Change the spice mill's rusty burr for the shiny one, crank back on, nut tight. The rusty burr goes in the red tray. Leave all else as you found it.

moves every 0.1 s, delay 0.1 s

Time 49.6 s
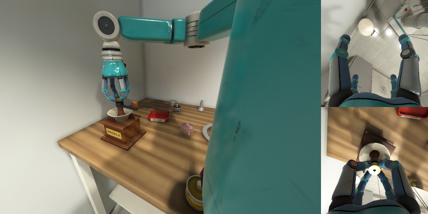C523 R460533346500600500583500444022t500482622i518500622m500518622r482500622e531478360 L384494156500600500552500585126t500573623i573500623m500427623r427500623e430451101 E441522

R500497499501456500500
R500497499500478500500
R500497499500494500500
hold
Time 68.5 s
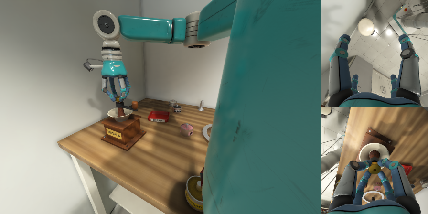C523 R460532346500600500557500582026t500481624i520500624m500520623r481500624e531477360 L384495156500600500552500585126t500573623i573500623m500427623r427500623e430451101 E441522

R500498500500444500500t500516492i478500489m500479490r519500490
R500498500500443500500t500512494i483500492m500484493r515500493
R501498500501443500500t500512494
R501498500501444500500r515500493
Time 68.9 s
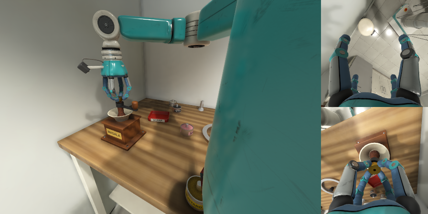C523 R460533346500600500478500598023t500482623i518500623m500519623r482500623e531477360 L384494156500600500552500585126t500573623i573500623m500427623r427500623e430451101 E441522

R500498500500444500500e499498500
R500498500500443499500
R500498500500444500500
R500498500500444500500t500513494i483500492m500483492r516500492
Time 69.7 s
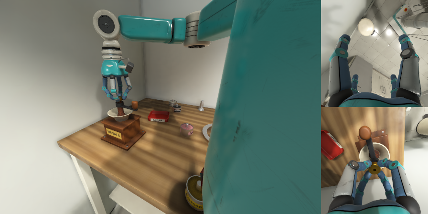C523 R460532346500600500405500469022t500483623i518500623m500518623r482500622e532477360 L384494156500600500552500585126t500573623i573500623m500427623r427500623e430451101 E441522

R500498499500443499500i478500488
R500498499500443500500t500512494i484500493m500485493r515500493
R500498499500444500500t500513493i482500491m500483491r517500491
R500498499501444500500t500515492i480500489m500481489r519500490e499498500
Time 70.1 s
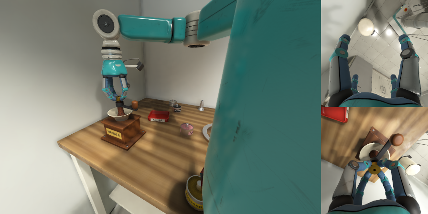C523 R460532346500600500459500409022t500482623i518500623m500518623r482500622e531477360 L384494156500600500552500585126t500573623i573500623m500427623r427500623e430451101 E441522

R500499499501444500500t500517491i478500487m500478488r521500488
R500498499500443500500
R500498499500443500500t500515492i480500489m500481490r519500490
R500498499500443500500t500516491i478499488m500479489r521499489
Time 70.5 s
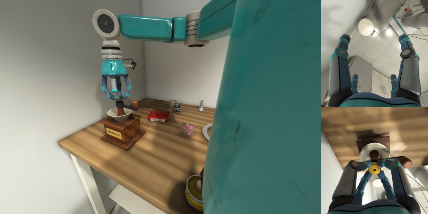C523 R460532346500600500539500408022t500483623i518500623m500518622r482500622e531477360 L384494156500600500552500585126t500573623i573500623m500427623r427500623e430451101 E441522

R500498499500444500500e499498500
R501499499500443500500
R501498499501447500500i478499488
R501498499501467500500
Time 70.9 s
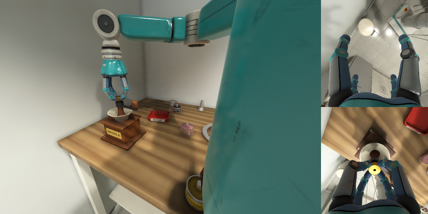C523 R460532346500600500597500476022t500483623i518500623m500518623r482500622e532477360 L384494156500600500552500585126t500573623i573500623m500427623r427500623e430451101 E441522

R501499499500488500500t500514493i481499491m500482491r518499491
Rt500512495i484499493m500485493r514499493
Ri484499493r514499493
Rt500509496i488499495m500488495r511499495
Rt500503498i495500498m500496498r504500498
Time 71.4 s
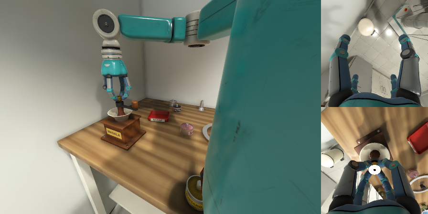C523 R460532346500600500599500486024t500482623i519500623m500519623r481500623e532477360 L384494156500600500552500585126t500573623i573500623m500427623r427500623e430451101 E441522

Rt500499500i501500500m500501500r499500500
Rt500498500i502500500m500502500r498500500
R501499500500504500500t500497500i503500500m500503500r497500500
R501499500500523500500t500497500i503500500m500503500r497500500
R500499500500543500500
R500498500500554500500t500498500i502500500e499498500
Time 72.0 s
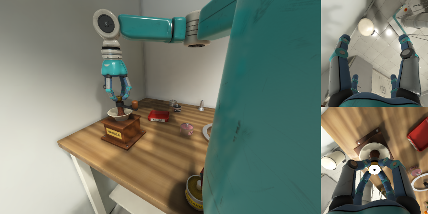C523 R460532346500600500593500464030t500478624i522500624m500522623r478500623e531477360 L384494156500600500552500585126t500573623i573500623m500427623r427500623e430451101 E441522

R501498500500556500500
R501498500500557501500r499500500
R500499499500557501500
R500499499500556501500
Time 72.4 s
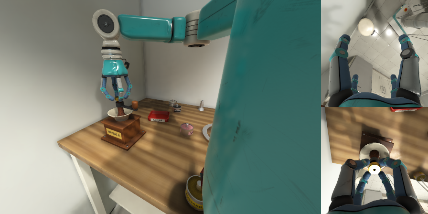C523 R460532346500600500536500407033t500477624i523500624m500523623r477500623e532477360 L384494156500600500552500585126t500573623i573500623m500427623r427500623e430451101 E441522

R501499500500556500500e499499500
R501499500499557500500
R500498500499556501500
R500499499500556501500m500501500
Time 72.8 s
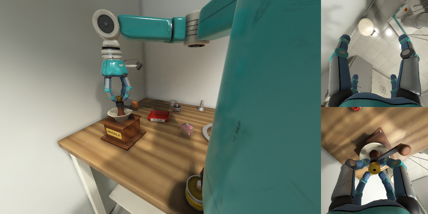C523 R460532346500600500446500416033t500477624i523500624m500523623r477500623e532477360 L384494156500600500552500585126t500573623i573500623m500427623r427500623e430451101 E441522

R501499499500556500500e499498500
R501499500500556500500
R501498500500557500500
R501499500499557501500
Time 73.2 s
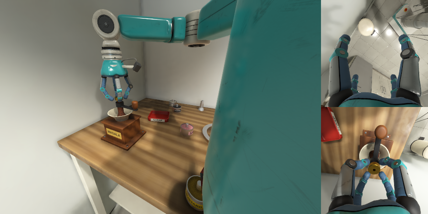C523 R460532346500600500404500472033t500477624i523500624m500524623r477500623e531477360 L384494156500600500552500585126t500573623i573500623m500427623r427500623e430451101 E441522

R500499500500556501500
R500499500500556500500e499498500
R500498499500557500500
R501498500500557501500
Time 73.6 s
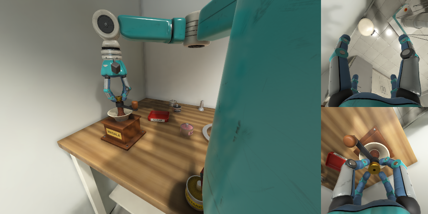C523 R460532346500600500415500552034t500477624i523500624m500524623r477500623e531477360 L384494156500600500552500585126t500573623i573500623m500427623r427500623e430451101 E441522

R501499499500556501500
R501499500499556501500
R500499500499556501500e501498501
R501499500500557500500
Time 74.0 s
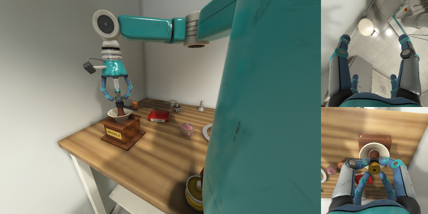C523 R460532346500600500481500598034t500477624i523500624m500524623r477500623e532477360 L384494156500600500552500585126t500573623i573500623m500427623r427500623e430452101 E441522

R501498499500557500500
R500498499500556501500
R501499500500552501500
R501499500500533500500
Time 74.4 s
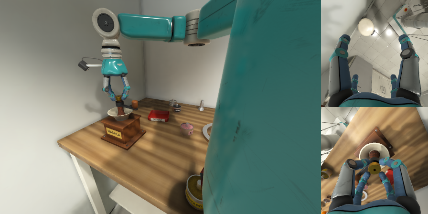C523 R460532346500600500560500580034t500477624i523500624m500524623r477500623e532476360 L384494156500600500552500585126t500573623i573500623m500427623r427500623e430451101 E441522

R500499500500512500500
R500498499
hold
Rt500505499i495500499m500496500r503500500
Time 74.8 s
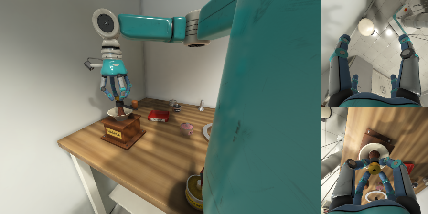C523 R460532346500600500575500567034t500477624i523500624m500524623r477500623e531476360 L384494156500600500552500585126t500573623i573500623m500427623r427500623e430451101 E441522

R501499500500500500500t500506499i494500499m500495500r504500500
Rt500506500i494500500
Rt500503500i495500500m500495500r504500500
R501498500t500499500i501500500m500499500r502500500
R501497500t500507496i490500495m500490495r509500496
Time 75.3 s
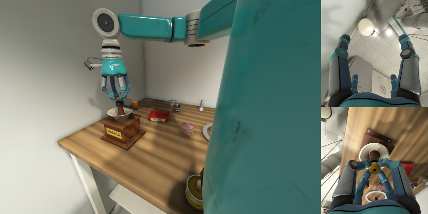C523 R460531346500600500575500567026t500481624i520500624m500520624r480500623e532476360 L384494156500600500552500585126t500573623i573500623m500427623r427500623e430451101 E441522

R501496500500497500500t500514493i480500489m500481490r518500491
R500495500500481500500t500519490i473500484m500475485r524500486
R500495499500463500500i475500485
R501495499500455500500
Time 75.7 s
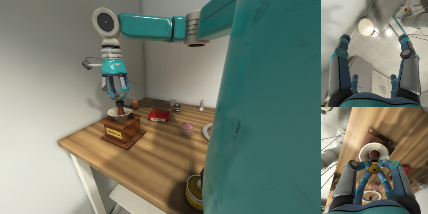C523 R460531346500600500553500585022t500482623i518500623m500518622r482500622e532477360 L384494156500600500552500585126t500573623i573500623m500427623r427500623e430451101 E441522

R501496499500454500500
R501496499501454500500
R501499499501453500500
R501500500500453499500
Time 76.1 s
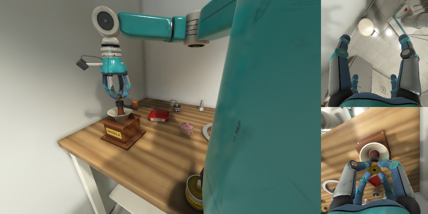C523 R460531346500600500479499598022t500482623i518500623m500518622r482500622e532477360 L384494156500600500552500585126t500573623i573500623m500427623r427500623e430451101 E441522

R500499500500453499500
R500497500500453500500
R501496499500453500500
R501496500500454500500
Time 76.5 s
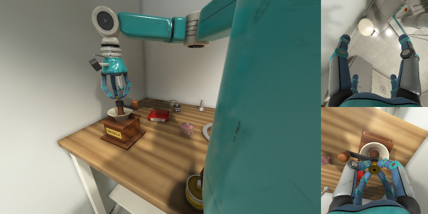C523 R460530346500600500427500568022t500482623i518500623m500518622r482500622e531477360 L384494156500600500552500585126t500573623i573500623m500427623r427500623e430451101 E441522

R501497500500453499500
R501498500500453499500
R500497499500453500500
R501497499501453500500
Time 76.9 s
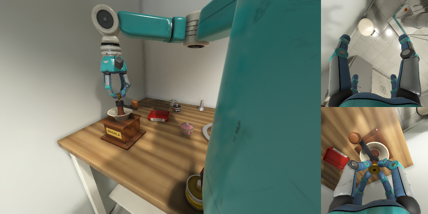C523 R460529346500600500400500505022t500482623i518500623m500518622r482500622e531477360 L384494156500600500552500585126t500573623i573500623m500427623r427500623e430451101 E441522

R501497500501454500500
R501497500500453500500
R500496500500453500500
R500496500500453500500
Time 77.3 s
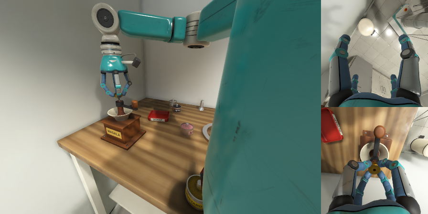C523 R460529346500600500420500440022t500482623i518500623m500518622r482500622e532478360 L384494156500600500552500585126t500573623i573500623m500427623r427500623e430451101 E441522

R500496499500453499500
R501496499501454499500
R501496500501453500500
R501496500500453500500
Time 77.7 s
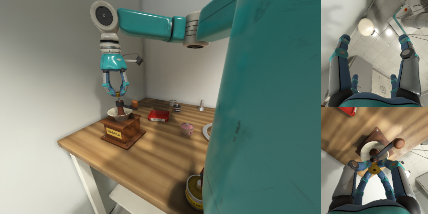C523 R460528346500600500476500403022t500482623i518500623m500518622r482500622e531478360 L384494156500600500552500585126t500573623i573500623m500427623r427500623e430451101 E441522

R501497500500453500500t500518490i476499486m500477487r523499487
R500497499500454500500i476499486r523499487
R500497499500453500500i476499486r523499487
R501497499500453500500i476499486r523499487
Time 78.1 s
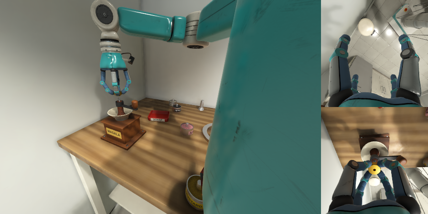C523 R460527346500600500544500410022t500482623i518500623m500518622r482500622e531478360 L384494156500600500552500585126t500573623i573500623m500427623r427500623e430451101 E441522

R501498500501453500500i476499485r523499486
R501498500501453500500i476499485r523499486
R501497500500454499500i476498486r523498487
R501496500500455499500i476498486r523498487
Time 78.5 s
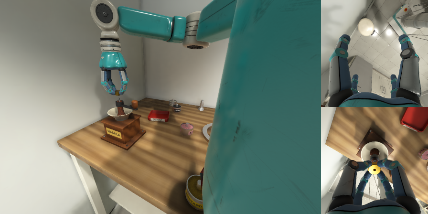C523 R460526346500600500591500459022t500482623i518500623m500518622r482500622e531478360 L384494156500600500552500585126t500573623i573500623m500427623r427500623e430451101 E441522

R500497499500469500500i476498486r523498487
R500498499500487500500i476498486r523498487
Ri476498486r523498487
Ri476498486r523498487
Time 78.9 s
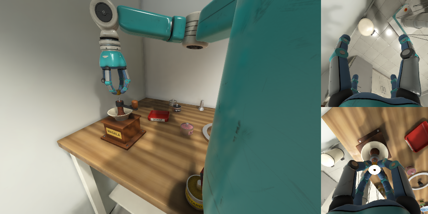C523 R460526346500600500599500486022t500482623i518500623m500518622r482500622e531478360 L384494156500600500552500585126t500573623i573500623m500427623r427500623e430451101 E441522

Ri476498486r523498487
R501496500i476498486r523498487
R501492500i476498486r523498487
R501488499500501501500i476498486r523498487
R501485499500503501500i476498486r523498487
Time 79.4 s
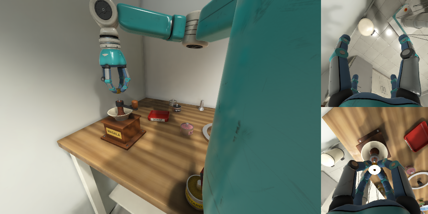C523 R460523346500600500599500485022t500482623i518500623m500518622r482500622e531477360 L384494156500600500552500585126t500573623i573500623m500427623r427500623e430451101 E441522

R504486494500507500500i476498486r523498487
R509488486500511499500i476498486r523498487
R514492478500515500500i476498486r523498487
R517496472500517500500i476498486r523498487
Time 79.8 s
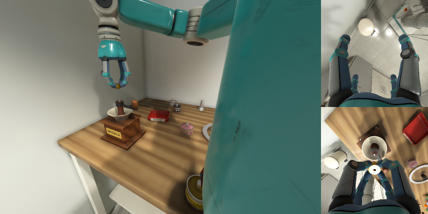C523 R464519339500600500594500467022t500482623i518500623m500518622r482500622e533475360 L384494156500600500552500585126t500573623i573500623m500427623r427500623e430451101 E441522

R518502471500518500500i476498486r523498487
R518506472500519500500i476498486r523498487e508498501
R516511474499519500500i476498486r523498487e507500501
R515515477499518500500i476498486m501477488r523498487
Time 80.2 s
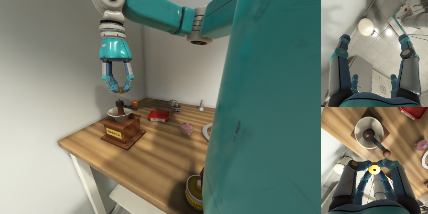C523 R471522329500600500584500445022t500482623i518500623m500518622r482500622e536475360 L384494156500600500552500585126t500573623i573500623m500427623r427500623e430451101 E441522

R513520479500518500500i476498486m501477488r523498487
R512523480500519500500i476498486m501477488r523498487
R511526482500519500500i476498486m501477487r523498487
R511528483500519500500i476498486m501477487r523498487
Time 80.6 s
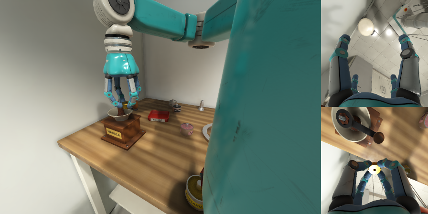C523 R476534319500600500563500422022t500483623i518500623m500518623r482500622e536479360 L384494156500600500552500585126t500573623i573500623m500427623r427500623e430451101 E441522

R510529484500518500500i476497486m501477487r523497487
R510529484499518500500i476497486m501477487r523497487
R510530484499518500500i476497486m501477487r523497487
R510531484500518500500i476497486m501477487r523497487
